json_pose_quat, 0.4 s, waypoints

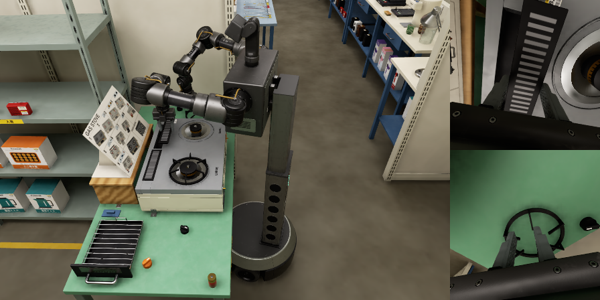R 508 -285 972, -3 -11 -99, 96 -26 0, 30. L 494 78 1071, 0 0 -100, -97 -25 0, 53. Base. Camera -246 1326 2120, 24 -72 -65, -96 -29 -4
{"right": {"position": [0.508, -0.285, 0.972], "rotation": [0.036, 0.793, 0.606, -0.048], "gripper": 0.030}, "left": {"position": [0.494, 0.078, 1.071], "rotation": [0.001, 0.790, -0.613, 0.002], "gripper": 0.053}, "base": [0.000, 0.000, 0.000]}

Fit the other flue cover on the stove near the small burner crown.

{"right": {"position": [0.512, -0.316, 0.931], "rotation": [0.047, 0.795, 0.601, -0.059]}, "left": {"position": [0.495, 0.078, 1.072], "rotation": [0.001, 0.790, -0.614, 0.002], "gripper": 0.043}}
